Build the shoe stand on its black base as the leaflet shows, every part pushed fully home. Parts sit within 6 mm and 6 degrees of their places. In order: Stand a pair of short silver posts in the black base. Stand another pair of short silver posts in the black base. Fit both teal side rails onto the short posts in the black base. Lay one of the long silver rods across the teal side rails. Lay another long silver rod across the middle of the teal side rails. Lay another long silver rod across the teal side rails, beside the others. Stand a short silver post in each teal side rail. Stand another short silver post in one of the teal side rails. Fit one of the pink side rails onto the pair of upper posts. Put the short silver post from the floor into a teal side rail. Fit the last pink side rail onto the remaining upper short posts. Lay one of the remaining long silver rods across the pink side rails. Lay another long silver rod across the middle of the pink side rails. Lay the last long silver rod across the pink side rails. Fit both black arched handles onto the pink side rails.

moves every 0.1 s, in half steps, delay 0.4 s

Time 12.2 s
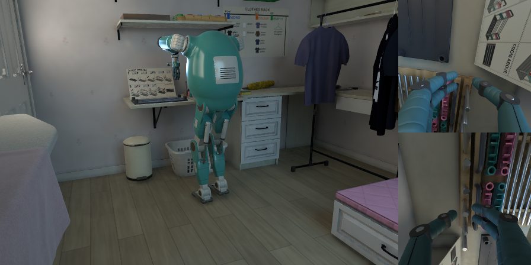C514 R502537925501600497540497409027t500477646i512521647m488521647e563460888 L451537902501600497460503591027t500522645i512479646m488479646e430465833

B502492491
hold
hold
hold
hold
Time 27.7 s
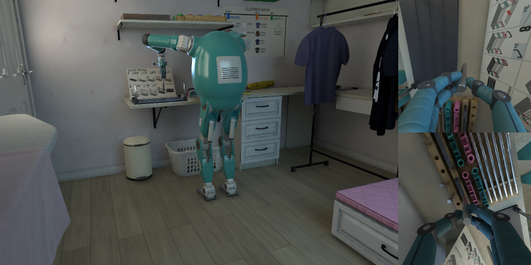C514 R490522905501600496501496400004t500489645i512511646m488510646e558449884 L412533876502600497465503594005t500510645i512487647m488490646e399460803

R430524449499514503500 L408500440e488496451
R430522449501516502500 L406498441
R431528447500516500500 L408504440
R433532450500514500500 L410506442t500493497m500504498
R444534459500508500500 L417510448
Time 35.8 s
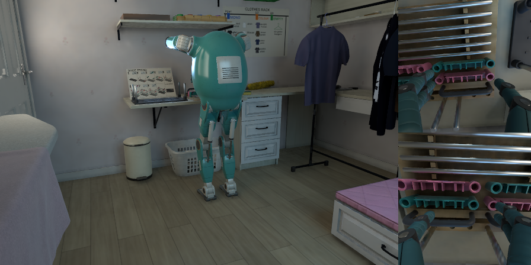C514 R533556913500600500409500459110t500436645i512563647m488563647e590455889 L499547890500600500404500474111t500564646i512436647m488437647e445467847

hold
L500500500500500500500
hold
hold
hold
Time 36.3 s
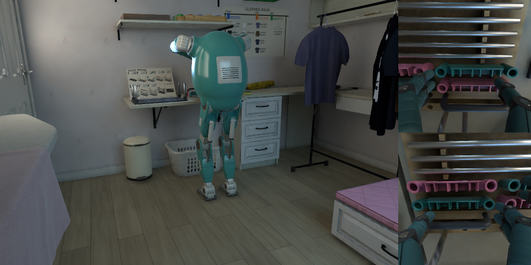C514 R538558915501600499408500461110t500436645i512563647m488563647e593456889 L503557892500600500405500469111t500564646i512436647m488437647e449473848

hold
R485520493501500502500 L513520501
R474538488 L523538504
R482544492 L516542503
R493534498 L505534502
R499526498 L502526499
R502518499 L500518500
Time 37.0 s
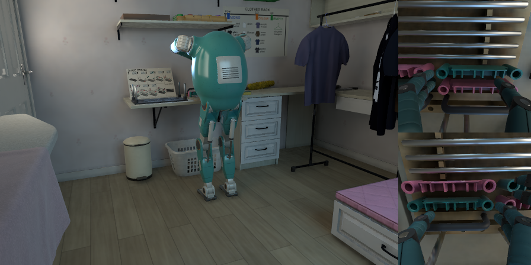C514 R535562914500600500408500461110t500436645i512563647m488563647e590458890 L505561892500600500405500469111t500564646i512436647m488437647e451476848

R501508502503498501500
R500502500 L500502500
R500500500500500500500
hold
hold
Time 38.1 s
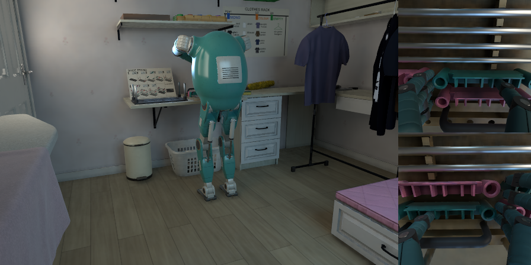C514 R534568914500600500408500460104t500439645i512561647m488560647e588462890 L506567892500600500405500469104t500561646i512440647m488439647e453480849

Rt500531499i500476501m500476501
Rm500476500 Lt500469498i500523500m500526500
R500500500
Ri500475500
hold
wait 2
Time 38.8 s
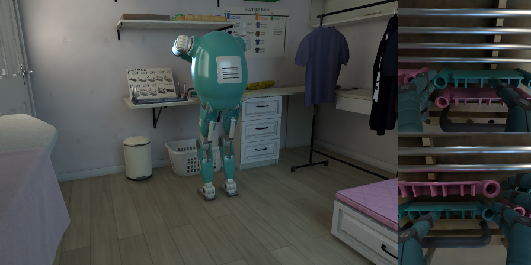C514 R534568913500600500408500460099t500442646i512559647m488558647e588462890 L506567892500600500405500469099t500558646i512442647m488441647e453480849

L500486500
R500498500 L500466500
R500488500 L497440499500504500500
R499474498 L494420496500510500500
R493456494500496500500e502466495 L486404492500516500500
R486446486500490500500 L478400487498524501500
R476446477500482500500 L465404481498528501500
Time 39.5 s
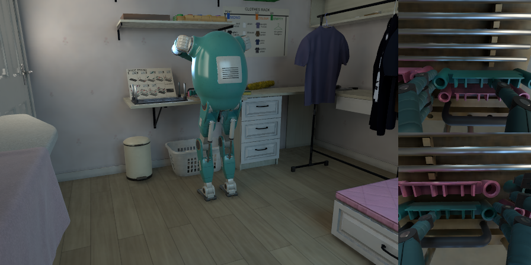C514 R534567913500600500408500460100t500442646i512559647m488558647e588461890 L506560892500600500405500470099t500558646i512442647m488441647e452475848

R467450468500474500500 L454412474498528501500
R461456463500470500500 L442422464500528500500
R456462461500470500500 L431434457500528500500
R452466458499470498500 L421450453498528501500
R454470455499470498500 L415464450498528501500
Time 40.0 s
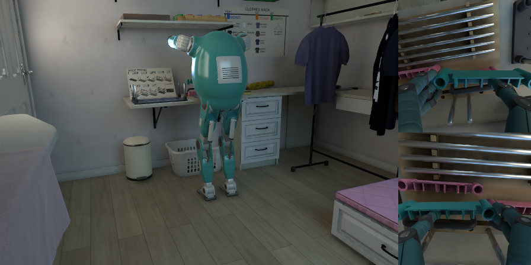C514 R530554909499600501414500449100t500442646i512559647m488558647e588452889 L498535888500600500400500491099t500558646i512442647m488441647e441459844

R452472456500470500500 L411478450500528500500
R452476456500470500500 L410488448500528500500e427486429
R452476456498470501500 L410494446498528501500
R453478453498470501500 L408498447499528503500
R451480454500470500500 L408500447499528503500
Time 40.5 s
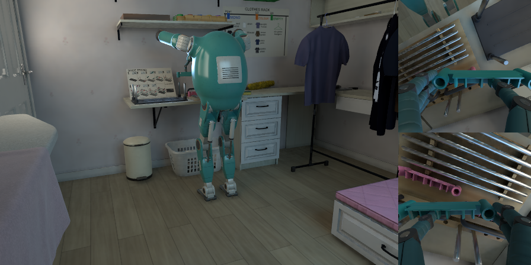C514 R518545897500600501432500426100t500442646i512559647m488558647e581447888 L477522875500600500402500518099t500558646i512442647m488441647e419451829

R449480455500472500500 L408500447498528501500
R451480454500472500500 L407500445500528500500
R451480454500470500500 L409500444500528500500
R451480454500470500500e454488485 L410500446499528503500
R452480456500470500500 L408500447499528503500
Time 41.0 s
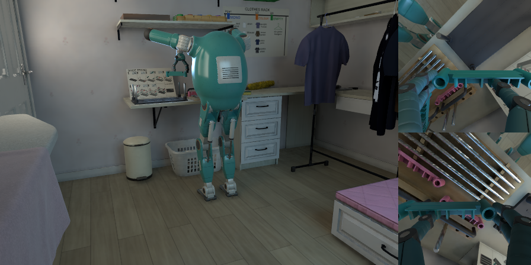C514 R504539885499600500455500410100t500442646i512559647m488558647e571445886 L452521860500600500410500544099t500558646i512442647m488441647e402451806

R452482456501470502500 L408500447500528500500
R451482454501470502500 L410500446500528500500
R451480454500472500500 L410500446499530503500
R453480453500472500500 L407500445499530503500
R453482453500470500500 L407500445498528501500
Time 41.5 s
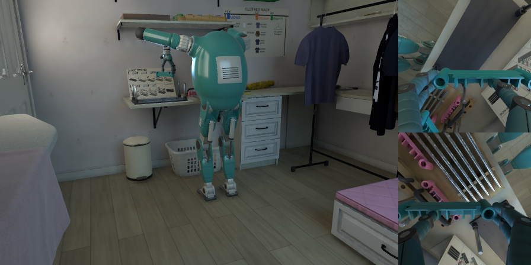C514 R491534873499600500482499402100t500442646i512559647m488558647e559443883 L427521845500600500425500566099t500558646i512442647m488441647e394451780

R451480454500470500500 L408498447500528500500
R451480454500470500500 L410500446501530502500
R452480456501470502500 L409500444501530502500
R451482454501470502500 L409500444499528503500
R451482454500472500500 L410498446499526503500
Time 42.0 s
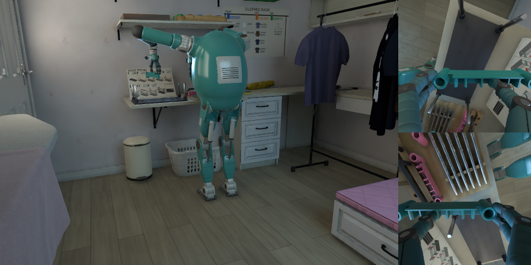C514 R478529860499600499510499401100t500442646i512559647m488558647e547443877 L402521831501600500445501583099t500558646i512442647m488441647e394449758

R457482458502478499500 L419500453500520500500
R461484463501484502500 L432500461500512500500
R471488473500492500500 L455500472
R481492484500496500500 L475498484
R493496492 L489498493m500527501
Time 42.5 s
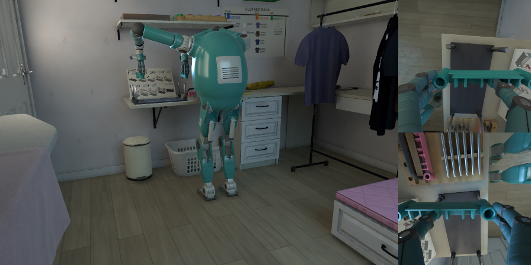C514 R465524848499600500536500407100t500442646i512559647m488558647e535444870 L378521816500600500466500594099t500558646i512442647m488441647e398448746

hold
hold
hold
hold
hold
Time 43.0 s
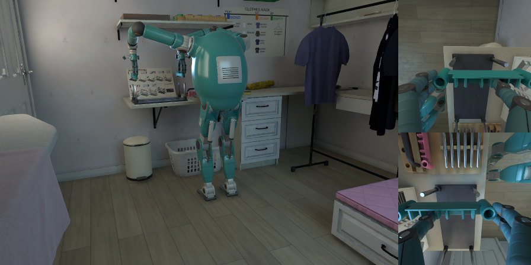C514 R461522844499600499540500408100t500442646i512559647m488558647e530444866 L371521812500600500468500595099t500558646i512442647m488441647e399447744

hold
R510520509500502500500 L492522501500502500500
R518542515500504500500 L485542501
R513548512 L489548500
R504542505 L496540500
R499534498 L499532498
R501528497 L500528500
R500524500 L500526500
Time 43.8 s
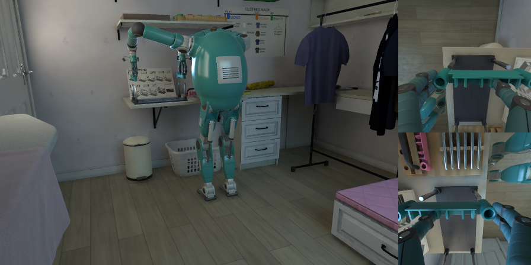C514 R463528846499600499538500408100t500442646i512559647m488558647e532447869 L369527812500600500469500595099t500558646i512442647m488441647e397449747

R501524502 L500524500
R500520500 L500518500
R499514498 L500512500
R497510499 L500510500
R497510499 L500510500
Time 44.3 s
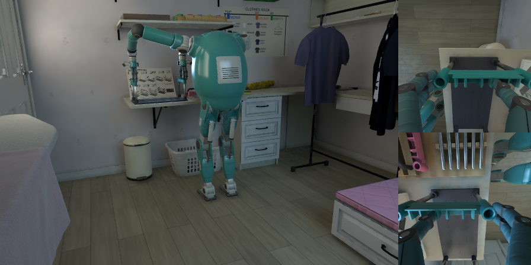C514 R463536846499600499538500408100t500442646i512559647m488558647e530451869 L369535812500600500469500595099t500558646i512442647m488441647e396450749

L499508498
R500506500
hold
L500508500500500500500
hold
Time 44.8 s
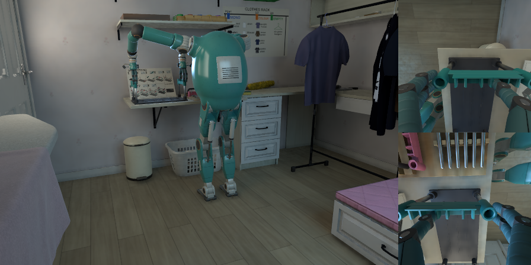C514 R463539845499600499538500408100t500442646i512559647m488558647e530453869 L369538812500600500469500595099t500558646i512442647m488440647e396450749

Rt500523500i500482501m500482501 Lt500477500i500517501m500521501
R500504500t500508501i500494501m500494501 L500504500t500492501i500506501m500507501
R500500500t500499500i500501500m500501500 L500502500500502500500t500501500i500499500m500499500
R501498502t500498500i500502500m500502500 L500498500t500502500i500498500m500498500
R501494502t500497500i500503500m500503500 L500494500t500503500i500497500m500497500
R500484500t500497500i500503500m500503500 L500486500t500503500i500496500m500496500
R499476498i500503500m500503500 L500476500t500503500
R499464498t500498500i500501500m500501500 L500464500t500503500i500499500m500499500
R500458500m500501500 L500456500m500501500
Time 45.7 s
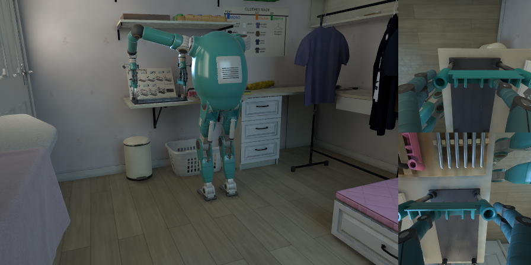C514 R463539846499600499538500408105t500439646i512561647m488560647e530452869 L369538812500600499469501595105t500560646i512440647m488438646e396450749

R501466502 L500466500
R500482500 L501482502
hold
Li500499500
R500500500 L499500498
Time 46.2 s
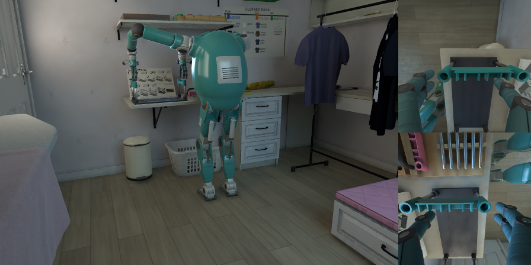C514 R463530846499600500538500408111t500435646i512563647m488563647e531447869 L369529812500600500470500595111t500565646i512437647m488436646e397449747

hold
hold
hold
hold
hold
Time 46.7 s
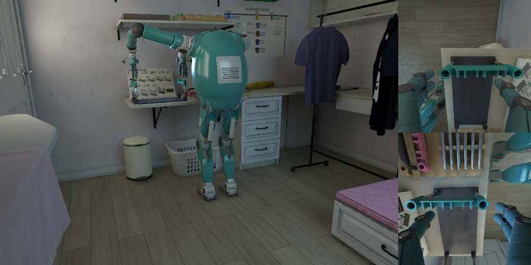C514 R463529845499600500538500408111t500435646i512563647m488563647e531447869 L369528812500600499470501595112t500565646i512436647m488436646e397448747

hold
R502502499
hold
R500502500
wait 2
R510504503t500505500i500496500m500497500 L514500508t500496500i500503500m500505500
R522508507t500512500i500488500m500489500 L532498518t500488500i500511500m500512500
R537512514t500512500m500489500 L554496531m500512500
R549516518i500489500m500489500 L573496541503500501500t500491500i500511500m500512500
R560520523503502501500t500505500i500488500m500489500 L586496547503498501500t500495500i500511500m500512500
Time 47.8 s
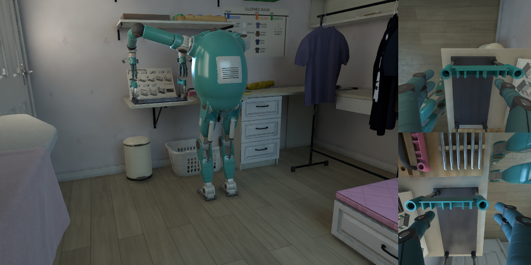C514 R463529845499600500538500408111t500435646i512563647m488563647e532447869 L369528812500600499470501595112t500565646i512436647m488436646e397448747

R567522526t500504500i500488500m500489500 L593496549503498501500t500496500i500511500m500512500
R572524527503500501500t500505500i500488500m500489500 L596496547t500495500i500511500m500512500
R573526524503500501500t500507500i500488500m500488500 L596496546504500499500t500493500i500511500m500512500
R573524524t500508500i500488500m500488500 L597494543t500491500i500512500m500512500
R573524524502500499500t500509500i500488500m500488500e535500513 L598494540504498499500t500491500i500512500m500512500e492504552
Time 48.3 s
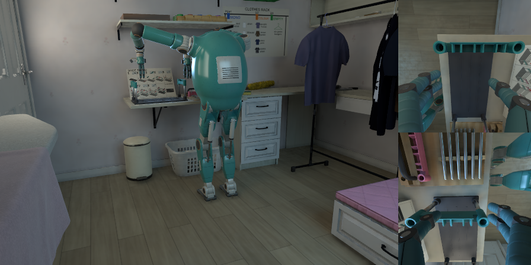C514 R476533850498600501538501407082t500448646i512547647m488548647e543445876 L387527822499600500469499595082t500552646i512452647m488454646e396449751

R575524523504500499500t500509500i500488500m500488500e553492517 L601496537t500491500i500512500m500512500
R574524522504502500500t500511500i500488500m500487500e558496517 L601494535504500500500t500488500i500513500m500512500
R574524522t500512500i500494500m500494500e559498514 L601496531t500488500i500511500m500505500
R575526519502500499500t500513500i500495500m500494500 L603496526502498499500t500488500i500506500m500505500
R575524519503500501500t500513500 L605496523502498499500t500488500i500504500
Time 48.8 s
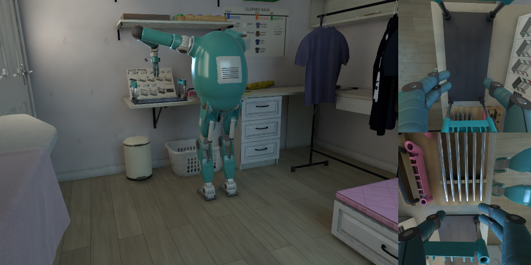C514 R496540857498600503538504407054t500459646i512529647m488531647e558444883 L414526834498600503468497595055t500541646i512468647m488471647e393451764

R575524517503500501500t500506498i500493498m500492498 L606496521504498499500t500494498i500506498m500507498
R575524517504500499500t500504500i500499500m500498500 L606496516t500497500i500501500m500501500
R576524515504500499500t500502500e560506506 L605496512503500501500t500495498i500504498m500503499
R578524514e563506502 L606502510503500501500t500487496i500508497m500507498
R578526514503502501500e568510500 L605508508t500499500i500500499m500500501
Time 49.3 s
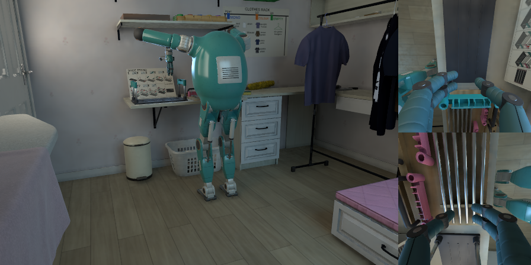C514 R516547862496600506537507407026t500477646i512520647m488520647e575445886 L442525841497600506468494594027t500524646i512480647m488481647e394453786

R577524512504502500500t500501500m500501500e570514498 L605518506502498499500t500496499i500502499m500503499
R576524510e570514493 L601528507504498499500t500505503i500494503m500495502
R578524509502500499500e572514488 L593546508504498499500i500495502
R578524509504500500500e575512483 L583560512503498501500
R578524509e582520478 L569576513
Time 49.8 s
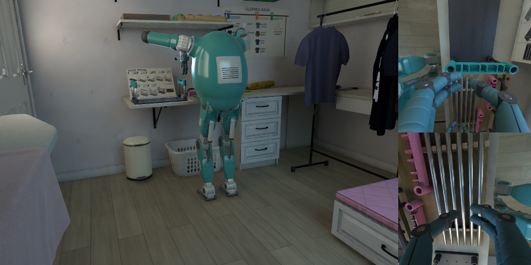C514 R537553866496600508536509407022t500479646i512519647m488518647e593447887 L470525844496600508467491594014t500516643i512486645m488486646e406456815

R578524509e593530470 L552588515504500500500
R577524506502502499500e595532463 L537598508m500499500
R573520507504502500500e590528454 L526594501
R564518506504500499500e575526455 L519582489502500499500
R553516504e558520461 L513564478
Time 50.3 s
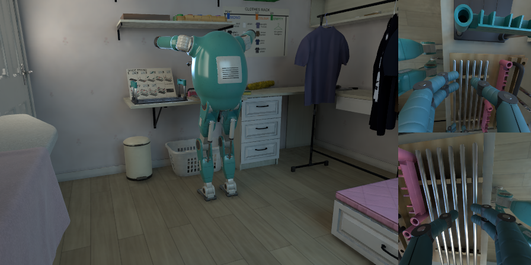C514 R557559869495599511536512407022t500480646i512519647m488519647e616453882 L492541847495599511466488593021t500520646i512481647m488482647e424470836

R536510504 L509540479
R522508501 L505522485
R509502501 L502508493
hold
hold
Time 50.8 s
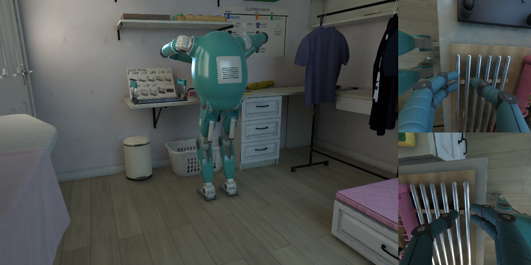C514 R574564870495599513535514407022t500480646i512519647m488519647e634458871 L499562845495599512466487593022t500520646i512481647m488481647e430485838

hold
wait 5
R496516501t500503499i500498499m500498499 L500518500502498499500t500498499i500502499m500502499
R495530504t500508497i500494498m500494498 L500534500t500492497i500506498m500506498
R497534503t500503499i500497499m500497499 L500538500t500497499i500502499m500502499e506520500
R498530501t500508497i500494498m500494498 L500530500t500493498i500505499m500506499
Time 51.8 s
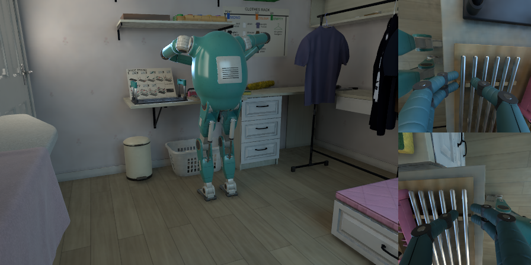C514 R576565870495599513535514407022t500480646i512519647m488519647e635458870 L499564844495599513466486593022t500520646i512481647m488481647e430486838

R500524500t500498502i500501501m500501501 L500522500t500489496i500509497m500509497
R502514499t500502500i500498500m500498500 L500516500t500501501i500499501m500499501
R500506500t500501500 L500508500t500506503i500497502
Rt500498501i500502501m500501501 Lt500508503m500495502
Rm500502501 Lm500498501
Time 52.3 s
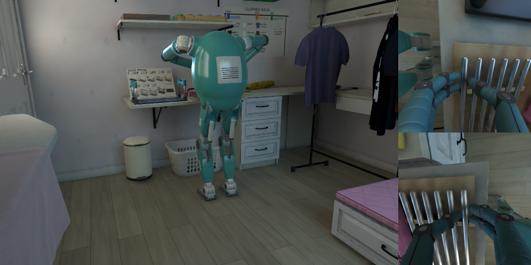C514 R575572871495599512535513407010t500487643i512514645m488514645e632464874 L499572844495599513465486593011t500513644i512485645m488486645e431491838

Rt500496502
Rt500497501
Rt500497501
Rt500505500i500495500m500495500 Lt500497501i500505500m500505500
Lt500496501
